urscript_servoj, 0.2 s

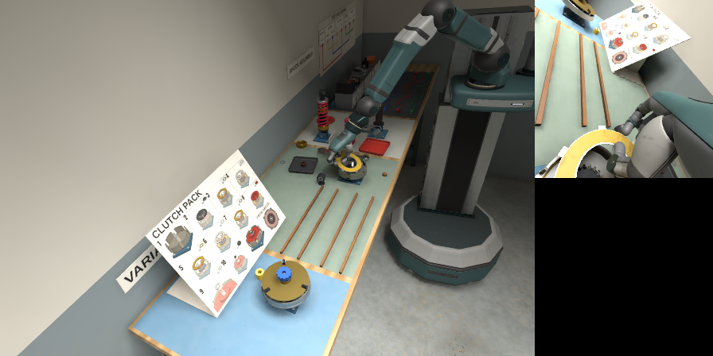R joints 50 49 95 -4 -2, 482 -487 82, 2 -5 -100, 66 -75 5, 7, tips 18 31 108, 18 60 108, 7 45 62. Torso joints 667. Base. Camera 1515 -279 809, -72 -36 -59, -36 92 -13
servoj([0.8779, 0.8478, 1.6570, -0.0625, -0.0303])
rq_move(237)
set_thumb([0.018, 0.031, 0.108])
set_index([0.018, 0.060, 0.108])
set_middle([0.007, 0.045, 0.062])
set_torso([0.667])
set_base([0.000, 0.000, 0.0000])

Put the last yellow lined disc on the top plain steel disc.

servoj([0.8736, 0.8826, 1.5809, 0.0677, -0.0723])
rq_move(255)
set_thumb([0.017, 0.038, 0.101])
set_index([0.020, 0.051, 0.104])
set_middle([0.007, 0.045, 0.063])
set_base([0.000, 0.000, 0.0001])
